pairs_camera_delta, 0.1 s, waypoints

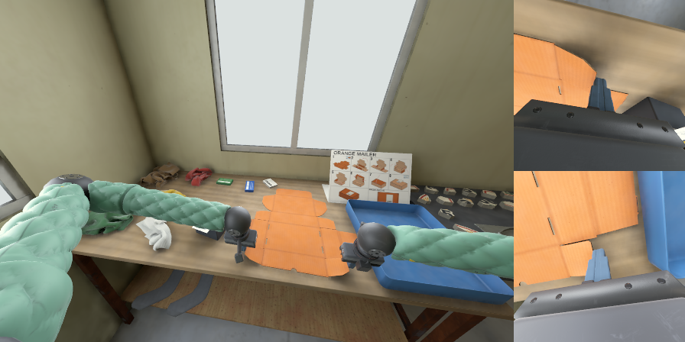R 339 337 618, 6 72 70, 98 8 -16, 0. L -53 306 682, 4 72 69, -98 -10 16, 0. Base. Camera 628, 0 -88 -48

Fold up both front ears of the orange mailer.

R: position x=-8 y=-14 z=-7 rotation rx=+0.2 ry=+0.9 rz=+0.9 grip=+1 | L: position x=+8 y=-13 z=-7 rotation rx=-0.2 ry=-0.9 rz=-1.0 grip=+1 | base forward=+0 left=+0 turn_left=+0.0
